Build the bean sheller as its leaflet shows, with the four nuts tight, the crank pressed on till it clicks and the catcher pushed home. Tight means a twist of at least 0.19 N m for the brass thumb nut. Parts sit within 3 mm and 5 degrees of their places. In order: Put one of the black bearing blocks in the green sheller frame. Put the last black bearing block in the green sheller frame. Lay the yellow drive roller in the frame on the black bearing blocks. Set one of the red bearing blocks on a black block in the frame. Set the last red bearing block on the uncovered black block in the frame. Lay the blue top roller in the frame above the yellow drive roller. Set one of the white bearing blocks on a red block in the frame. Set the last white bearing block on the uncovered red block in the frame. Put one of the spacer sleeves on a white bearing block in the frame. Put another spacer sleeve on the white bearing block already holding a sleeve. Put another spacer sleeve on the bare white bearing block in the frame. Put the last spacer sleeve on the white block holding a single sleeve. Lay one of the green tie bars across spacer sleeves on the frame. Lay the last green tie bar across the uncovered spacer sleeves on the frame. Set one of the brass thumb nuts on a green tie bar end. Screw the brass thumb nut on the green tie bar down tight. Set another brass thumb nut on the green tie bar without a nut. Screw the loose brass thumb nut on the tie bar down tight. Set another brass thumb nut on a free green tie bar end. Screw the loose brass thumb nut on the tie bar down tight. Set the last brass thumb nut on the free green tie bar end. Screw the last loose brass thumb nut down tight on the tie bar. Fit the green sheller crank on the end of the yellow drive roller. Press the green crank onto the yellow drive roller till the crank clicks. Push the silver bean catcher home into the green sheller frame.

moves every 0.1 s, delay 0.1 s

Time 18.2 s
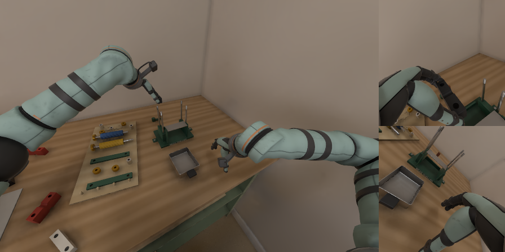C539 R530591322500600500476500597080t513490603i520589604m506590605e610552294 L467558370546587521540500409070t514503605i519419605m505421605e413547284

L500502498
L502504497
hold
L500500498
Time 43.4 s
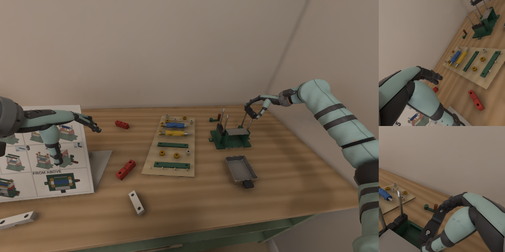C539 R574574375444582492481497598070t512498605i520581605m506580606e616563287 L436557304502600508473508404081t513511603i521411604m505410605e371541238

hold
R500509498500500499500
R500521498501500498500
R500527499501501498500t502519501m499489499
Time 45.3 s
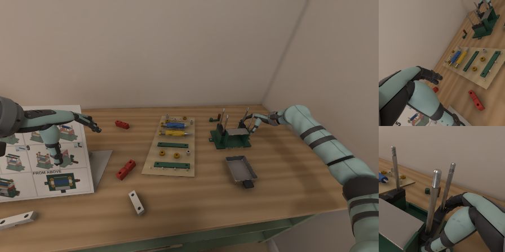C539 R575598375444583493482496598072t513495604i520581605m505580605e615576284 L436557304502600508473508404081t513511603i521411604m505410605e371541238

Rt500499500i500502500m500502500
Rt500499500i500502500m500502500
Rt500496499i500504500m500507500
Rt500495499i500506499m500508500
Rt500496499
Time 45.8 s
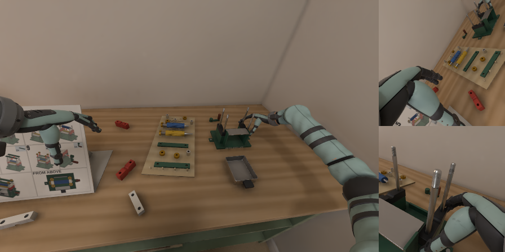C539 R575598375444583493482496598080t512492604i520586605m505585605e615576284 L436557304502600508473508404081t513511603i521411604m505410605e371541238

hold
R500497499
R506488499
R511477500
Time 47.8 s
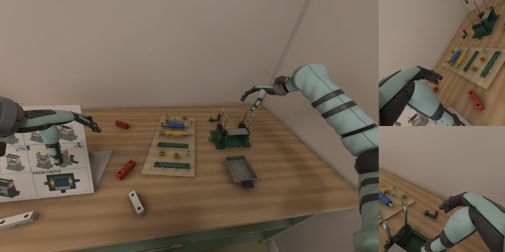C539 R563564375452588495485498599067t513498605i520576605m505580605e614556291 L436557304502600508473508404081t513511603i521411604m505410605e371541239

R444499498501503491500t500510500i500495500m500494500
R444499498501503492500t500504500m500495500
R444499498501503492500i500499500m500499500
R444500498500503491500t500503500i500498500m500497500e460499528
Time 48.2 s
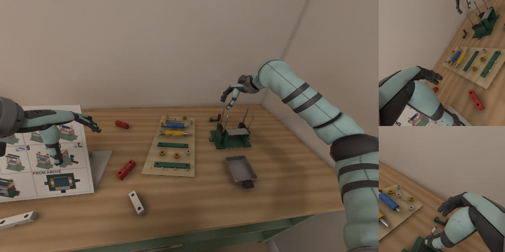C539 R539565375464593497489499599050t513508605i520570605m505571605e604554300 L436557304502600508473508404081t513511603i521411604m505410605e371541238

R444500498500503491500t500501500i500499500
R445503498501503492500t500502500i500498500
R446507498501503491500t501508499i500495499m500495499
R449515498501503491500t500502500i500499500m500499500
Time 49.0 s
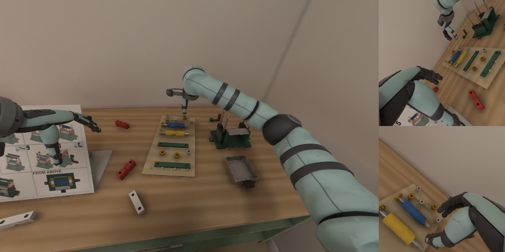C539 R495579375492600500499500600045t513510605i520568605m505568605e566553317 L436556304502600508473508404081t513511603i521411604m505410605e372541238

R472542498500503493500
R484539498500502496500
R495533499
R501519499
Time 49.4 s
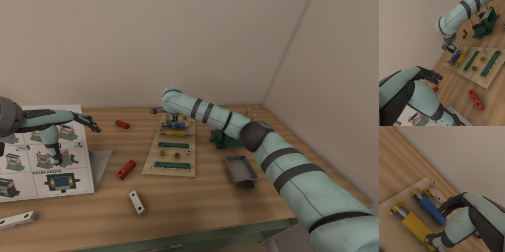C539 R485597375501600499502501600045t513510605i520568605m505569605e552560317 L436557304503600508473508404081t513511603i521411604m505410605e372541238

hold
hold
hold
hold
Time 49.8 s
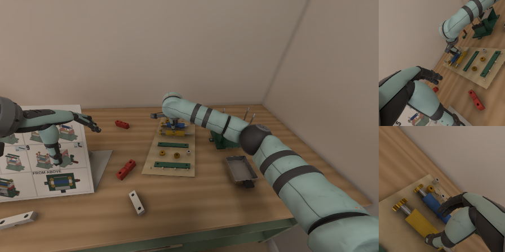C539 R485600375500600500502500600045t513510605i520568605m505569605e551562316 L436556304503600508473508404081t513511603i521411604m505410605e371541238

hold
R502499499
R503499500
R503498500
hold
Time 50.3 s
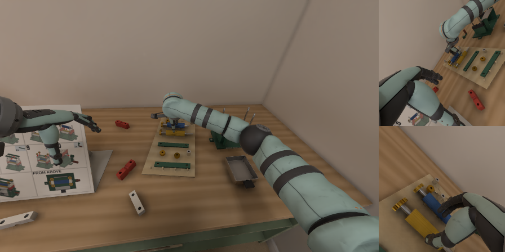C539 R486600375500600499502501600045t513510605i520568605m505569605e552562316 L436556304503600508473508404081t513511603i521411604m505410605e372541238

hold
R501510499
R501521498
R501523498500499500500
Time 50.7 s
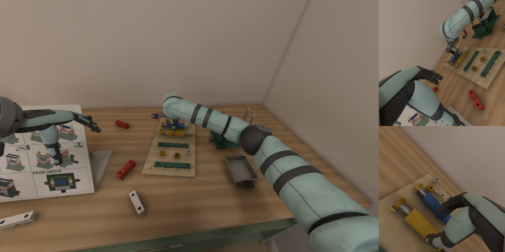C539 R486602375500600500502500600045t513510605i520568605m505569605e552563316 L436556304503600508473508404081t513511603i521411604m505410605e372541238

R501519499
R501510499
hold
hold
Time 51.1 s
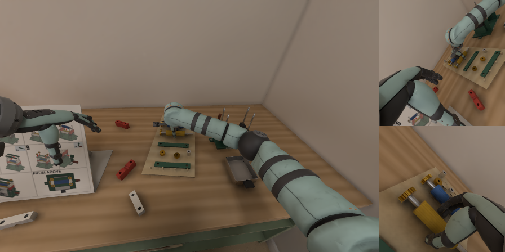C539 R486610375500600499501501600045t513510605i520568605m505569605e552568315 L436556304503600508473508404081t513511603i521411604m505410605e372541238

hold
Rt500505500i500495500m500495500
hold
Rt500505500i500495500m500495500
Rt500504500i500495500m500495500
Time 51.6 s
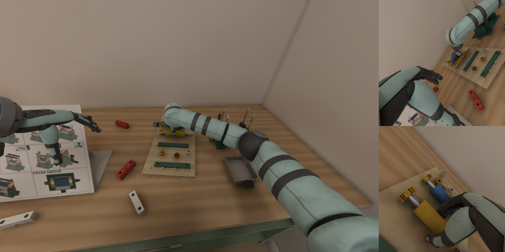C539 R486610375500600499501501600039t513513605i520565605m505565605e552568315 L436556304503600508473508404081t513511603i521411604m505410605e372541238

Rt500504500i500495500m500495500
Rt500504500i500495500m500495500
Rt500504500i500495500m500495500
Rt500504500i500495500m500495500
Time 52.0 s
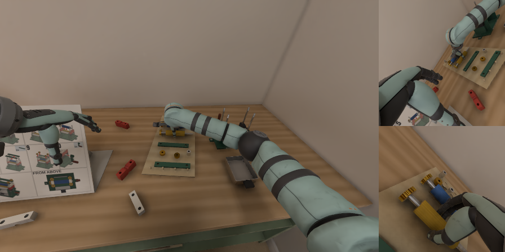C539 R486610375500600499501501600029t513518605i520559605m505559605e552568315 L436556304503600508473508404081t513511603i521411604m505410605e372541238

Rt500502500i500495500m500495500
Rt500504499i500499499m500499499
Rt500510498i500497499m500497498
Rt501516496i499495499m500495498
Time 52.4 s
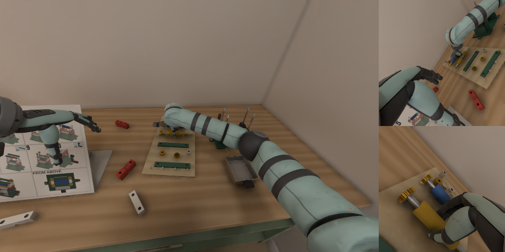C539 R486610375500600499501501600025t513518605i520556605m505556606e552568315 L436556304503600508473508404081t513511603i521411604m505410605e372541238

R501493499t501516496i499494499m500494498
R501483499501500500500i499492498m500492498
R502470499t501515496m499491497
R504457498499500500500
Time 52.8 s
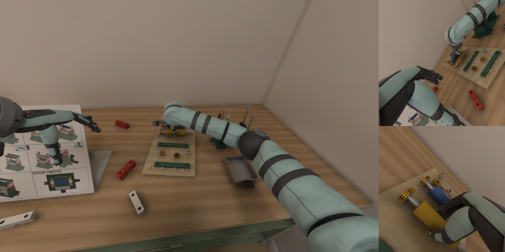C539 R486607375500600500501500600023t513521604i520557606m506557605e552566316 L436556304503600508473508404081t513511603i521411604m505410605e372541238

R511451499496500500500
R521451499493499500500
R530454499491498500500e515473503
R534456500489497500500
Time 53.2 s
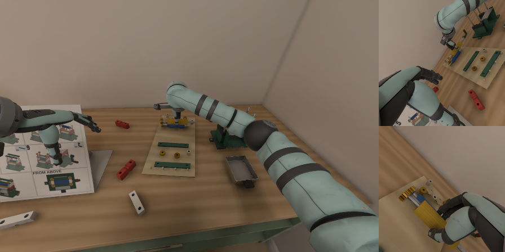C539 R491588375500600495501505600023t513521604i520556605m505556605e555557317 L436556304503600508473508404081t513511603i521411604m505410605e372541238

R537458500489497500500
R540462499488497499500
R545468499488498499500
R548474500488498499500
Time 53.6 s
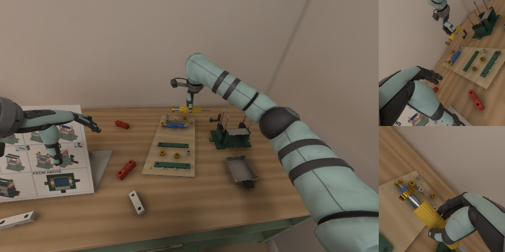C539 R506571375501598478496522598023t513521604i520556605m505556605e563547317 L436557304503600508473508404081t513511603i521411604m505410605e371541238

R551481500488497499500
R553488499488497499500
R555492498489498499500
R555494498489498499500
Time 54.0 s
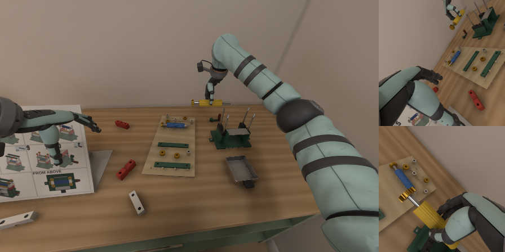C539 R527563374503592462493539592023t513521604i520556605m505556605e572541316 L436557304503600508473508404081t513511603i521411604m505410605e371541238

R554496499489498499500
R553496499489497498500
R543505498491498498500
R525521498495499499500
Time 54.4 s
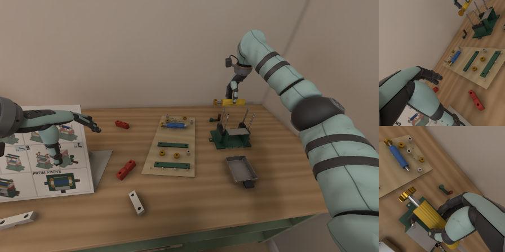C539 R551561374506585447490553584023t513521604i520556605m505556605e577538314 L436557304503600508473508404081t513511603i521411604m505410605e371541238

R511534498
R503539498
R500540498
R500537499500500500500
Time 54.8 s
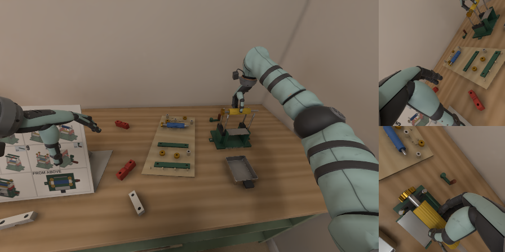C539 R558575373507582443490557581023t513521604i520556605m505556605e582545313 L436557304503600508473508404081t513511603i521411604m505410605e371541238

R500528498
R499517498
R499507498
hold
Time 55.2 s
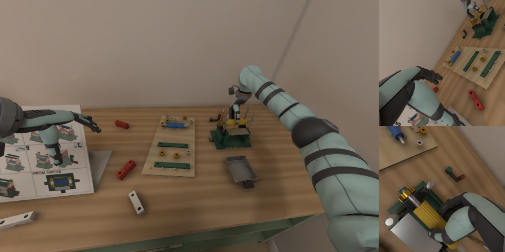C539 R558588373507582443490558581023t513521604i520556605m505556605e584553312 L436557304503600508473508404081t513511603i521411604m505410605e371541238

hold
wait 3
R499498498
hold
hold
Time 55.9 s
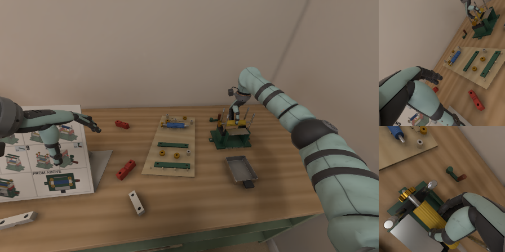C539 R558589373507582443490557581023t513521604i520556605m505556605e585553312 L436557304503600508473508404081t513511603i521411604m505410605e371541238

hold
R501499498500500501500
R501501498500499502500
R501505498
R500510498
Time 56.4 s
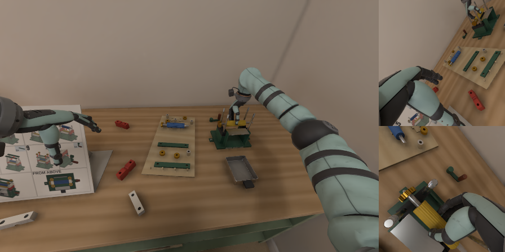C539 R558589373507582443489557581023t513521604i520556605m505556605e585553312 L436557304503600508473508404081t513511603i521411604m505410605e371541238

R500513499
R500512499
R500506498
hold
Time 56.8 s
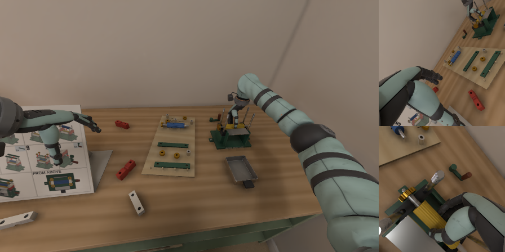C539 R558595373507582443488557581023t513521604i520556605m505556605e585557311 L436557304503600508473508404081t513511603i521411604m505410605e371541238

R500498498
hold
Rt501511498i499493499m500494498
Rt500504499i500498499m500498499
Rt500499500i500501500m500501500
Rt500499500m500501500
Rt500498500i500502500m500502500
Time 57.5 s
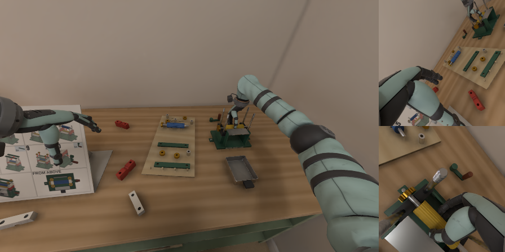C539 R558596373506582443488557581025t513520604i520558605m505558606e585557311 L436557304503600508473508404081t513511603i521411604m505410605e371541238

Rt500497500i500502500m500502500
Rt500493500i500506500m500506500
Rt500492500i500505500
Rt500491501i500503500m500503500
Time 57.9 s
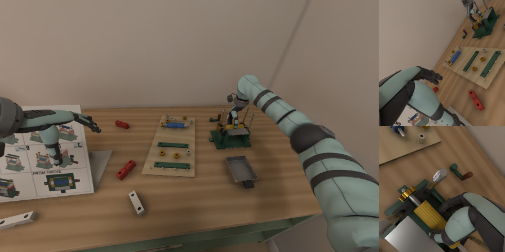C539 R558596373506582443488557581030t513519604i520562606m505562606e585557311 L436557304503600508473508404081t513511603i521411604m505410605e371541238

Rt500491501
R500496497t500491501
R500484497t500490501
R500469497t500489501
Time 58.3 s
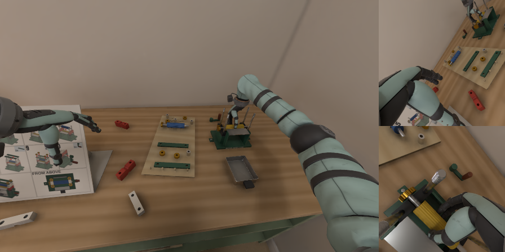C539 R558595373506582443488557581033t513518604i520564606m505564606e585557311 L436557304503600508473508404081t513511603i521411604m505410605e371541238

R500455497t500496500
R500447498t500503500
R499444500t500506500
R497447501501499499500
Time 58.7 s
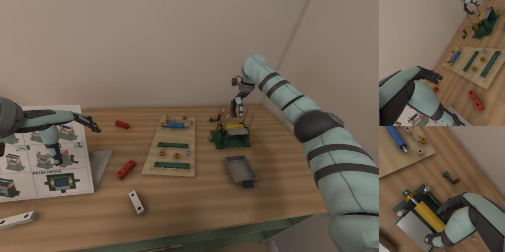C539 R558575373506582443488557581040t513511605i520564606m505564606e584547313 L436557304502600508473508404081t513511603i521411604m505410605e371541238

R486466505505493497500
R475486510509487495500
R471497513511485494500
R470501513511485494500
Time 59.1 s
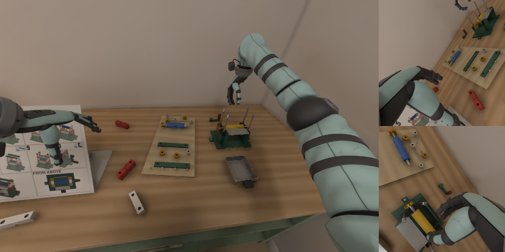C539 R551564378517586452480550584036t513515605i520564606m505564606e575539315 L436557304502600508473508404081t513511603i521411604m505410605e371541238

R470501513511485495500
R471501513511485495500
R472502512512485495500
R473504511512485495500
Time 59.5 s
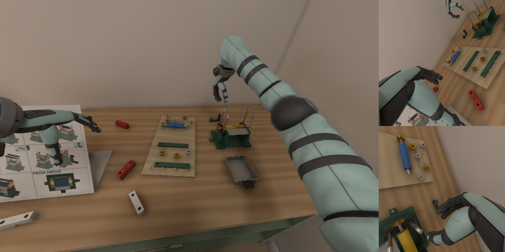C539 R538565385534590473465539585036t513515605i520564606m505564606e566540316 L436557304503600508473508404081t513511603i521411604m505410605e371541238

R475507511511486496500
R476510510512486497500
R477513510512485497500
R479516509512485498500
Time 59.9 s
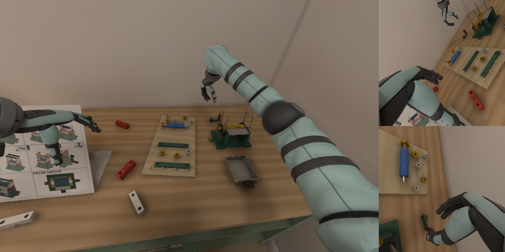C539 R527569391543590498448527581036t513515605i520564606m505564606e562544317 L436557304503600508473508404081t513511603i521411604m505410605e371541238

R481518508512485499500
R483521507512485499500
R484523507512485500500
R484525506512485500500
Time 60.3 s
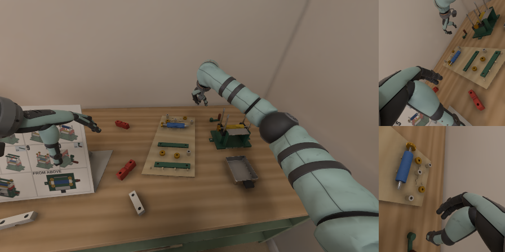C539 R518578396543587524431515571036t513515605i520564606m505564606e563552317 L436557304503600508473508404081t513511603i521411604m505410605e371541238

R484525506513485500500
R485525506512485501500
R487522506510487501500
R490517504509490500500
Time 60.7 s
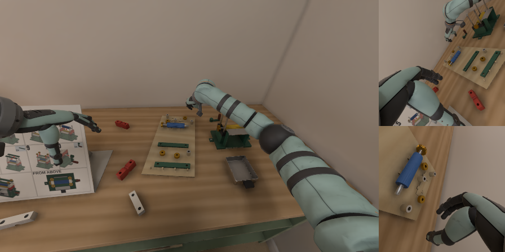C539 R511589400535581547417503555036t513515605i520564606m505564606e566561316 L436557304503600508473508404081t513511603i521411604m505410605e371541238

R495509502505494500500
hold
hold
hold
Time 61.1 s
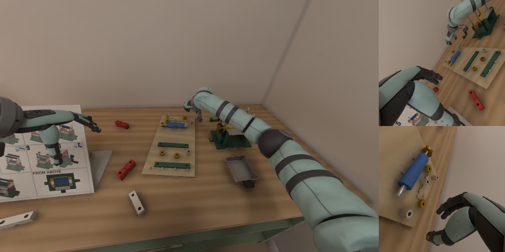C539 R509593402531578555413500549036t513515605i520564606m505564606e567565315 L436557304503600508473508404081t513511603i521411604m505410605e371541238

hold
hold
R501499499
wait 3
B500503501
B502513505
B504527510
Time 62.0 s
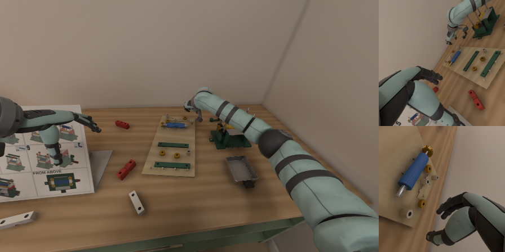C539 R508593402531578555413500549036t513515605i520564606m505564606e566565315 L436556304502600508473508404081t513511603i521411604m505410605e371541238

B505540515
B506550519
B507557521
B507559522
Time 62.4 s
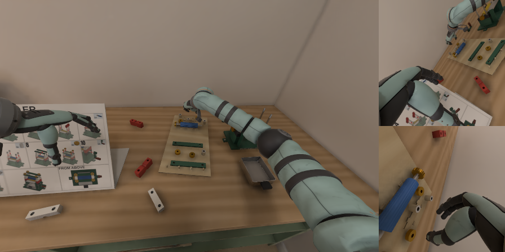C539 R507593402531578555413500549036t513515605i520564606m505564606e565565315 L435556304502600508473508404081t513511603i521411604m505410605e370541237

B506558522
B506553520
B505545517
B504533512
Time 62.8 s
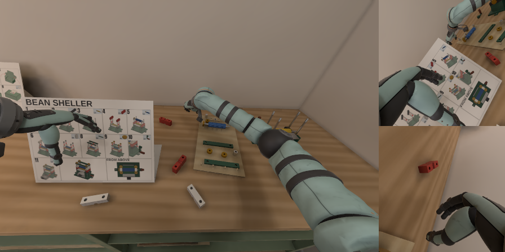C539 R509593402531578555413500549036t513515605i520564606m505564606e568565315 L436557304503600508473508404081t513511603i521411604m505410605e372541238

B503519507
hold
hold
hold
